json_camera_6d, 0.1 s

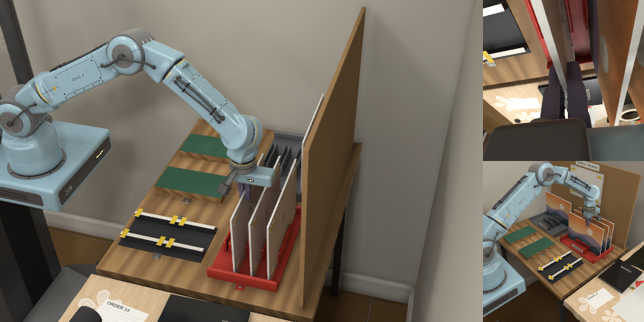R 8 87 1526, 4 80 60, 95 15 -27, 4. Base. Camera 1181, -4 -80 -60
{"arm": {"position": [0.008, 0.087, 1.526], "rotation": [0.303, -0.582, 0.755, 0.952, 0.151, -0.267], "gripper": 0.004}, "base": [0.000, 0.000, 0.000]}

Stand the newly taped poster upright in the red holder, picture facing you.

{"arm": {"position": [0.008, 0.087, 1.527], "rotation": [0.303, -0.582, 0.754, 0.952, 0.151, -0.266], "gripper": 0.019}, "base": [0.000, 0.000, 0.000]}
